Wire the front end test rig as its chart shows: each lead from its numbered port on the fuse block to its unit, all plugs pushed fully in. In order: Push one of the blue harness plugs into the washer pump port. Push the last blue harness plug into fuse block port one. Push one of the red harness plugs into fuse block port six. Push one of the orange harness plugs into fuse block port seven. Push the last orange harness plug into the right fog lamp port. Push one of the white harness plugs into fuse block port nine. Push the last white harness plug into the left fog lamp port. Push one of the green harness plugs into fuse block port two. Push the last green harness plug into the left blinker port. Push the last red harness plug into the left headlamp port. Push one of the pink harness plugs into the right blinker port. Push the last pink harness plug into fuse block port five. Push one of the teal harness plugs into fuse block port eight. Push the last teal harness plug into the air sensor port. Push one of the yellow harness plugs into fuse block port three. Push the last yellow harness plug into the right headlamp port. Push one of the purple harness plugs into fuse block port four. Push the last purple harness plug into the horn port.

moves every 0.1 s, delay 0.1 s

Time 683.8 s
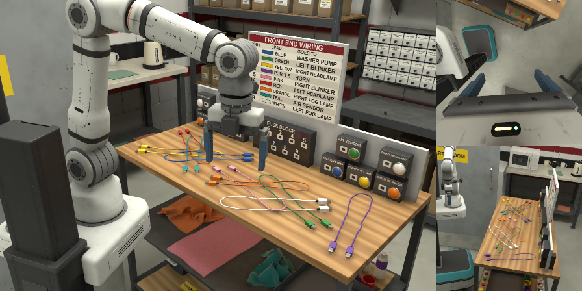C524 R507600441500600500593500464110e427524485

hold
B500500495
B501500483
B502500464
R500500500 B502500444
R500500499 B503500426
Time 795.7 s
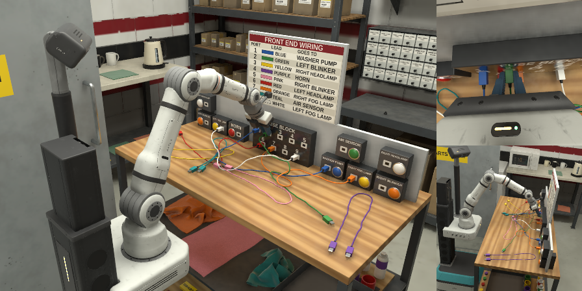C524 R552662639540583540571500429017e471583550

hold
R499499500500500500512
hold
hold
hold
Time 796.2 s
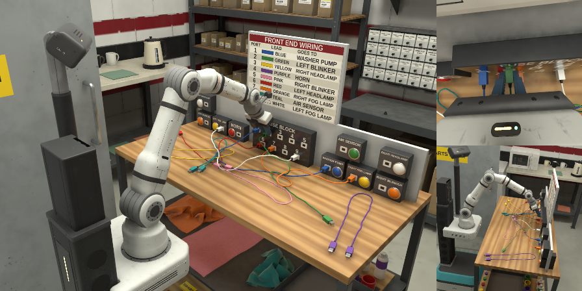C524 R552662639540582540571500429022e471583550

hold
hold
R499499498
R495492494
R489483487500501500500
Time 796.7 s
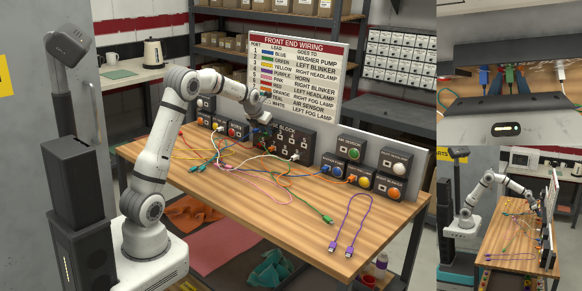C524 R552662639540582540571500429029e471583550

R484474476500503500500
R483470467500506500500
R490476459500511500500
R499485456500516500500
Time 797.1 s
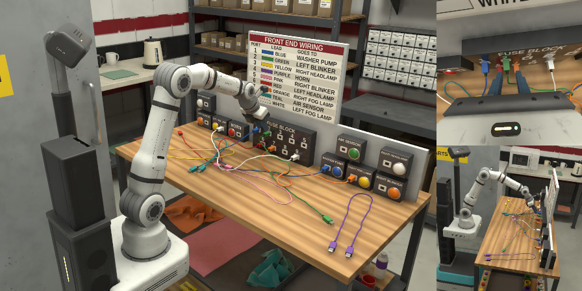C524 R546652630542582539568500426029e463577541

R508495457499518501500
R513502460499519501500
R516506462499519500500
R516506463500519500500
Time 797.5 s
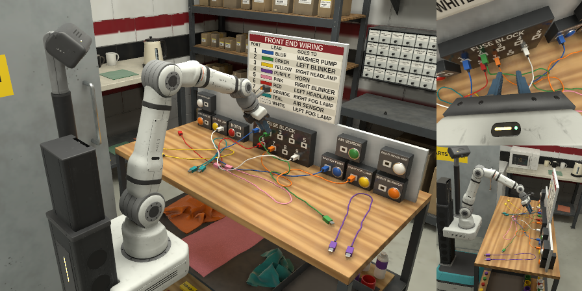C524 R548649612550583527547500412029e458574533

R515505462500520500500
R515504462500520500500
R514505462499519500500
R514505462499519501500
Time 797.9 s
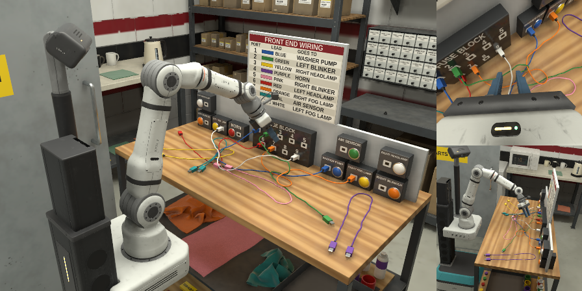C524 R555652596555583512521501402029e458574530

R515505462500519501500
R515505462500519500500
R513505462499519500500
R513505462499519500500
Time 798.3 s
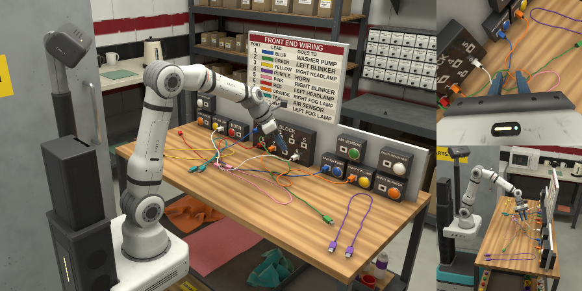C524 R562654580555583497493501400029e460574529

R514505462500519500500
R513505462500520500500
R513505462500520500500
R513505462500519500500
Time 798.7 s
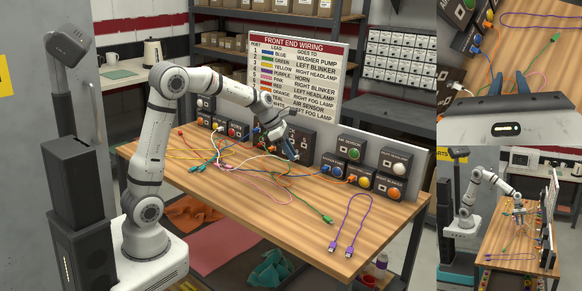C524 R567656564552583481465501406029e463575529

R513505462500519501500
R512505463499519501500
R512506463499519500500
R512505463500519500519
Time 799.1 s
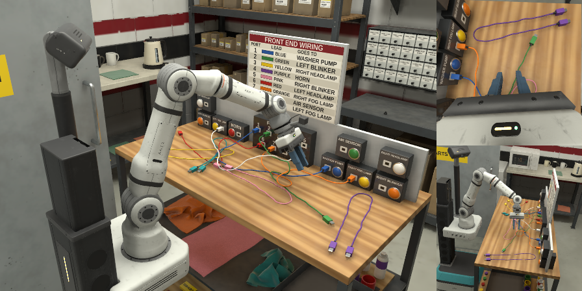C524 R573658548544584468440500420029e470576529

R512505462500519500500
R512505463500519500500
R512509462500519500500
R512514462500518500500
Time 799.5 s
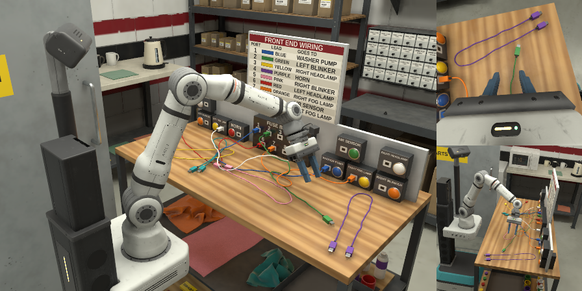C524 R578661532533584457420500440047e478579528

R511522467500515500500
R509527474499511500500
R506525483499506500500
R503519491
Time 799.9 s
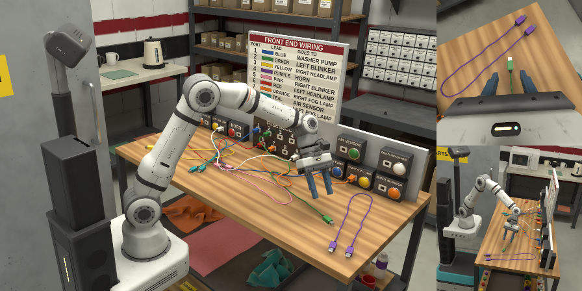C524 R583669518522584451409500459048e488584526

R501510497
R500503499
hold
hold
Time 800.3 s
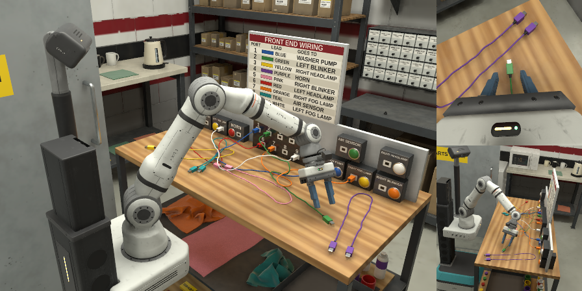C524 R584674516521584450408500461048e490586526

hold
hold
R501506496500500500478
R503512492
R504516489
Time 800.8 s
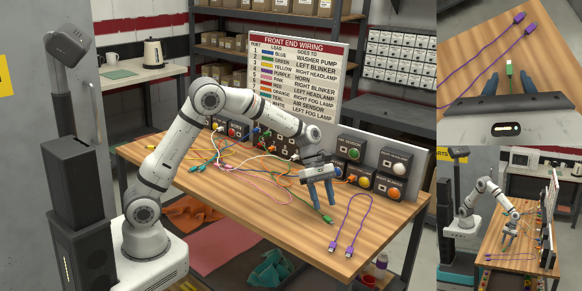C524 R584676514521584450408500460044e491586526

R504516489
R503514491
R503511494
R501505497
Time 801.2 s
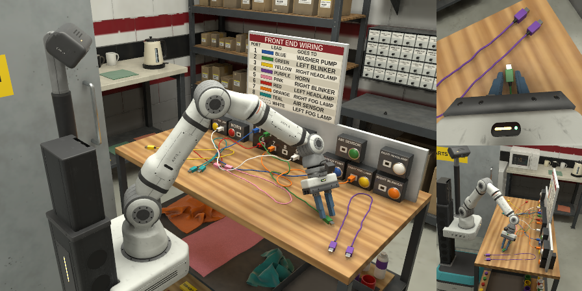C524 R586682510521584450408500460026e494588525

hold
hold
R500500500500500500474
hold
hold
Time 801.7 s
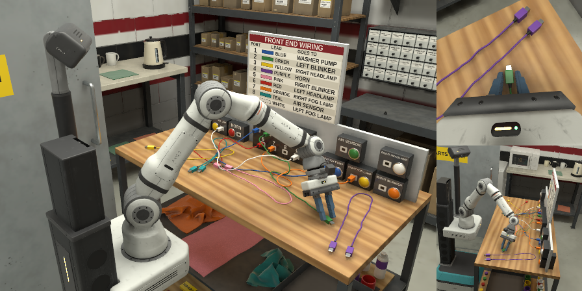C524 R586683510522584450408500460024e495588524

hold
hold
hold
R498489499500499500500
R494476500500497500500
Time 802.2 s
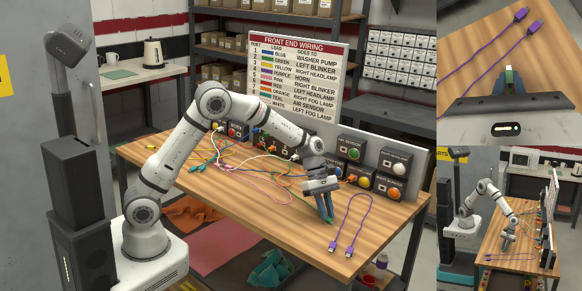C524 R586683510521584450408500460017e495588524

R488463503500494500500
R483458507500492500500
R477461515500488500500
R472468522500484500500
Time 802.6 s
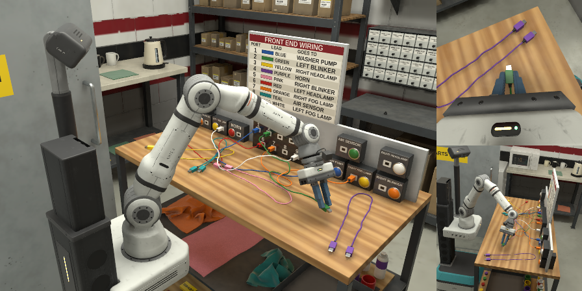C524 R582670511526584452412500453017e485582523

R470477528500482500500
R469484531501481500500
R469487532500481501500
R470488533500481501500
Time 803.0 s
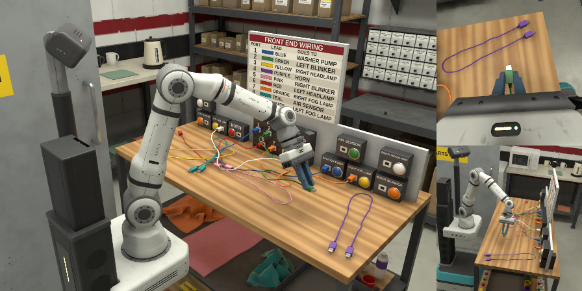C524 R569659522537584460426500432017e466574522

R473491536501481500500
R475493540501481500500
R479496545500481500500
R482499549500481501500
